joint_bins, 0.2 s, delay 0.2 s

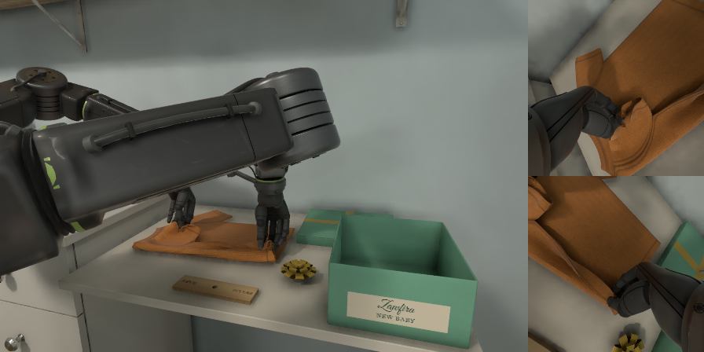R joints 103 26 -114 78 104 -72 27, 547 -126 34, -52 -20 -83, 78 29 -56, 1, tips 14 35 102, 17 49 104, 4 49 104, -11 45 102, -23 47 92. L joints 114 26 -125 97 102 -64 83, 507 95 40, -45 -17 -87, -82 -30 48, 0, tips 15 -43 99, 18 -53 106, 4 -46 104, -10 -43 102, -23 -45 92. Torso joints 572. Base. Camera 58 -526 326, 76 61 -22, 62 -78 -2

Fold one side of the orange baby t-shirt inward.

128 128 128 127 128 128 128 1 128 128 128 128 128 128 128 128 128 128 128 128 128 128 128 128 128 128 127 128 128 127 0 128 128 128 128 128 128 128 128 128 128 128 128 128 128 128 128 128 128 128
